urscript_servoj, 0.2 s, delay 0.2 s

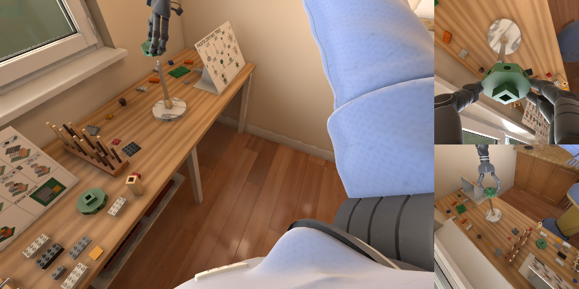R joints 113 25 -111 64 -71 44 -46, 974 -127 362, -2 43 -90, -100 -2 1, 86, tips 0 -56 177, 15 52 178, -15 52 178. Torso joints 585. Base. Camera 129 -36 686, 59 -26 -76, -40 -91 0
servoj([1.9776, 0.4318, -1.9458, 1.1086, -1.2381, 0.7620, -0.7942])
rq_move(111)
set_thumb([0.000, -0.056, 0.177])
set_index([0.015, 0.052, 0.178])
set_middle([-0.015, 0.052, 0.178])
set_torso([0.585])
set_base([0.000, 0.000, 0.0000])

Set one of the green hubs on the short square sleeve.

servoj([1.9680, 0.3986, -1.9830, 1.0309, -1.2438, 0.7904, -0.8512])
rq_move(136)
set_thumb([0.000, -0.032, 0.174])
set_index([0.015, 0.032, 0.176])
set_middle([-0.015, 0.032, 0.176])
set_base([0.000, 0.000, -0.0002])
